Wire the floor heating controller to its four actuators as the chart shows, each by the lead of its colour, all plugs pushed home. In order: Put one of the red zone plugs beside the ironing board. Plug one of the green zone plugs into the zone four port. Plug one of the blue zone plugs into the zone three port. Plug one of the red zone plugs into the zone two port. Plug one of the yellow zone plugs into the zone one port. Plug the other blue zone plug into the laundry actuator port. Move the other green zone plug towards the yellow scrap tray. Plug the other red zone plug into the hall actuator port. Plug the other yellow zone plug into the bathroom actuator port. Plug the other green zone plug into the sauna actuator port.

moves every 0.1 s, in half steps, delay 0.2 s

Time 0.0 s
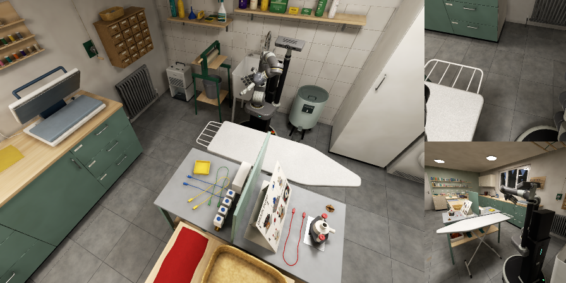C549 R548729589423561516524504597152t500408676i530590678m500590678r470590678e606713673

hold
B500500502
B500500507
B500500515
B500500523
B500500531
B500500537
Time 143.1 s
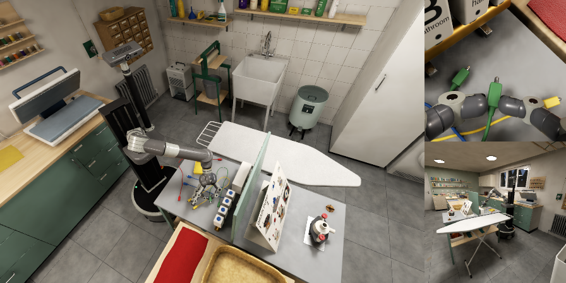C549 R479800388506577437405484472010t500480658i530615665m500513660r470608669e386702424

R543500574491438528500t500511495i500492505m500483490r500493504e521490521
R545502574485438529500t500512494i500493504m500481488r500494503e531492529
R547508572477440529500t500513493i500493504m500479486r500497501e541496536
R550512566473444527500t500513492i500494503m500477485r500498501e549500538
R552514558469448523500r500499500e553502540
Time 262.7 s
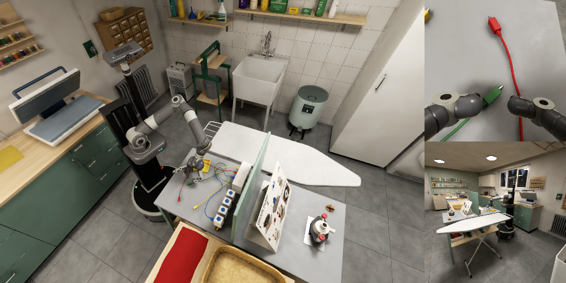C549 R443798423463578450411486544026t500474658i530620661m500524660r470620661e421725543

R433510429502454498500i500503497e460398440
R456524444500468500500e482434441
R481530463498482500500e498468452
R497520482498492500500e503488474
Ri500505496e502498494
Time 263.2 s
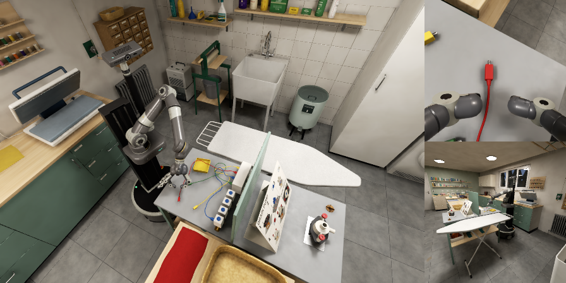C549 R425796405488580441401487502026t500474658i530621660m500524660r470624657e409698532

hold
Ri500503497
hold
hold
R499516484
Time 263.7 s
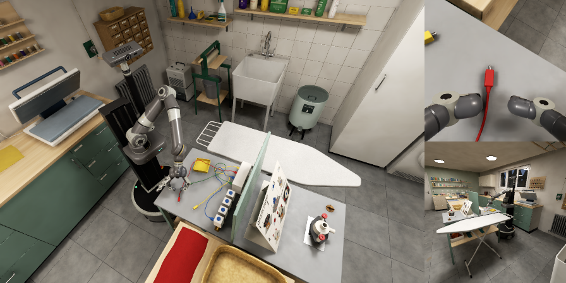C549 R425799403491580440401487499026t500474658i530625657m500524660r470624657e410697529

R499532468i500499501
R501538464500502500500
R501536474
R501534484
R500532488500500498500
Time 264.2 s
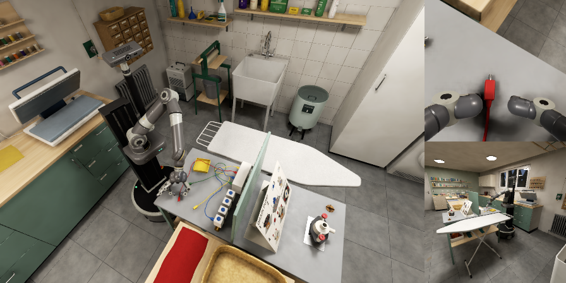C549 R425806397490580440401487500026t500474658i530625657m500524660r470624657e415698522

R500526492
R500518496
R500510500
hold
hold
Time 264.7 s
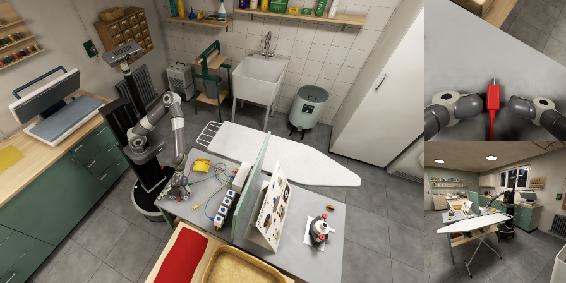C549 R426812394490579440401488500026t500475657i530624657m500524660r470624657e419700515

Rt500503502m500496500
Rm500495500
Rt500503501m500495500
Rt500503501m500495500
Rm500495500
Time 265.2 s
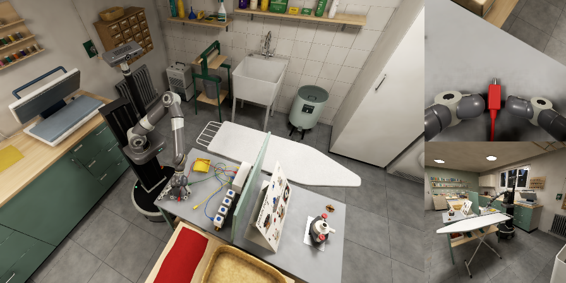C549 R426812394491580440401488500020t500477657i530624657m500520660r470624657e419700515

Rt500502501m500495500
Rt500503501m500495500
Rt500503501m500495500
Rt500499500m500498498r500500501
Rt500501499i500495504m500495497r500496503
Rt500502499i500493506m500494496r500493506
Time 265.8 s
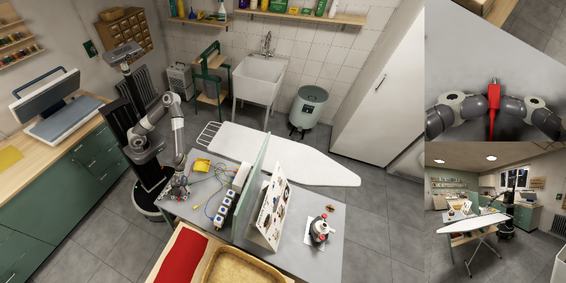C549 R426812394491580440401488500010t500480657i530624657m500514661r470624657e419700515

Ri500493506r500493506
R498502500t500503500i500492506m500493497r500492506
Ri500492506r500492506
R500500500t500504499i500492506r500492506
R500494500i500492505r500492506
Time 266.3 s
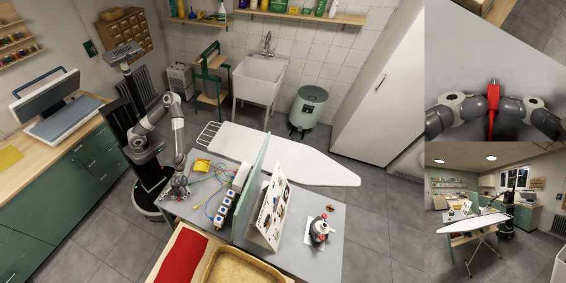C549 R425812394490580440401488500009t500480657i530615665m500513660r470619662e419700515

R500484500i500492505r500492506
R500472500i500493504r500492505
R498462500t500503499i500493504m500495497r500492505
R500456500t500502500i500496502m500497499r500492505
R500458500t500501500i500500499r500495503
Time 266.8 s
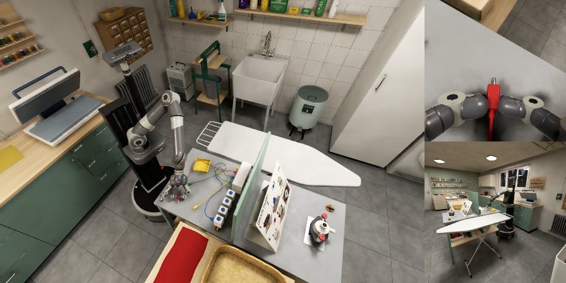C549 R425808394490580440401488500009t500480657i530604672m500513660r470609669e418699517

R500476500i500504497r500499500
Ri500506496r500503498
R500500498i500506497r500505497
hold
R500496502t500502499i500504498m500495497r500504498
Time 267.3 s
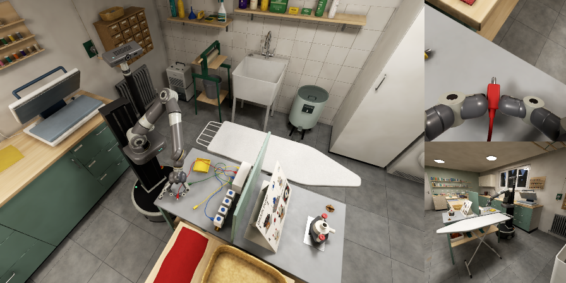C549 R425801394490580440401488500010t500480658i530604671m500513661r470604672e414697520

R506478508t500505498i500499500m500492496r500501500
R511456514500496500500t500507497i500495503m500489494r500495503
R521430523500486502500i500493504
R529412531500478502500t500508496i500492505m500488493r500494503
R537402539500474502500t500509496i500493504m500485492r500494503
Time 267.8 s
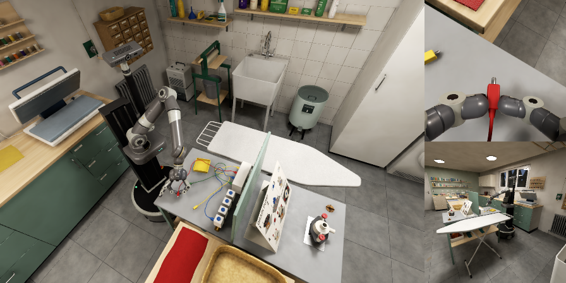C549 R427794397492580440401487497009t500481657i530606671m500513660r470606671e412696523

R544400544500472504500t500510495i500494503m500483490r500494503
R554404548500472508500t500511494m500481489r500494503e437474534
R562410552500474508500t500513493m500479487r500495502
R574418555498474508500t500514492i500498501m500477485
R584432551496474510500m500478486
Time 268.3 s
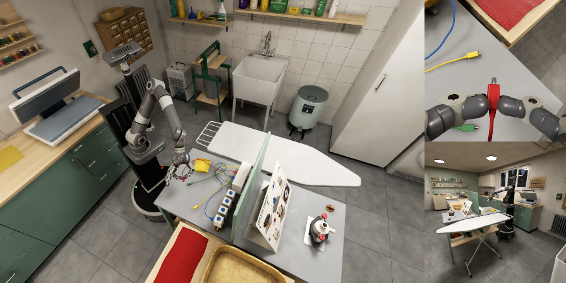C549 R438769407503579439405484474008t500481657i530597675m500512660r470598675e393686534

R599456542495472514500
R609482528493468514500i500499500
R608518502493468514500
R599548480491470514500
R584570455489472514500
